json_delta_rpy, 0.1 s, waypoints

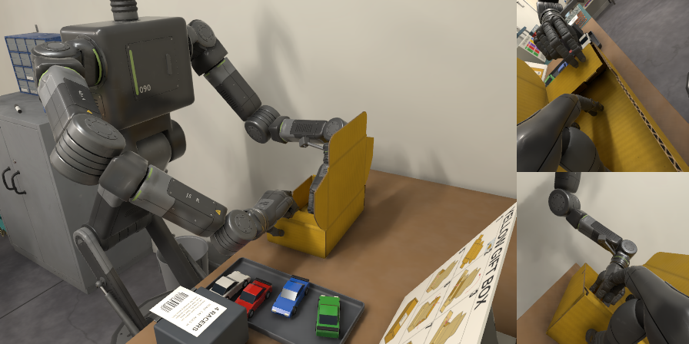R 457 -3 869, 7 66 -75, -13 75 65, 46, tips 15 13 124, 24 73 125, 6 75 125, -10 40 66, -22 39 59. L 485 145 815, 8 -2 -100, -5 100 -2, 96, tips 16 11 122, 24 -106 124, 6 -107 125, -10 -40 66, -21 -40 59. Base. Camera 928 -730 1390, -54 73 -41, 82 58 -5

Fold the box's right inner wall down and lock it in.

{"right": {"position": {"x": 0.2, "y": 2.5, "z": -2.4}, "rotation": {"roll": -3.5, "pitch": -0.9, "yaw": -0.8}, "grip": 0.44, "thumb": {"thumb_x": 0.0, "thumb_y": 0.9, "thumb_z": 0.0}, "index": {"index_x": 0.0, "index_y": -3.2, "index_z": 0.0}, "middle": {"middle_x": 0.0, "middle_y": -3.0, "middle_z": 0.0}, "ring": {"ring_x": -0.1, "ring_y": 0.0, "ring_z": -0.4}, "little": {"little_x": 0.7, "little_y": -0.1, "little_z": -0.2}}, "left": {"position": {"x": -0.7, "y": 0.1, "z": -1.1}, "rotation": {"roll": -0.1, "pitch": 0.7, "yaw": 0.3}, "thumb": {"thumb_x": -0.2, "thumb_y": -2.7, "thumb_z": 0.0}, "index": {"index_x": -0.2, "index_y": -0.1, "index_z": -0.5}, "middle": {"middle_x": -0.3, "middle_y": 0.4, "middle_z": 0.2}, "ring": {"ring_x": 0.0, "ring_y": 0.0, "ring_z": -0.6}, "little": {"little_x": -0.5, "little_y": 0.0, "little_z": -0.6}}, "base": {"forward": 0.5, "left": 0.0, "turn_left": 0.0}}
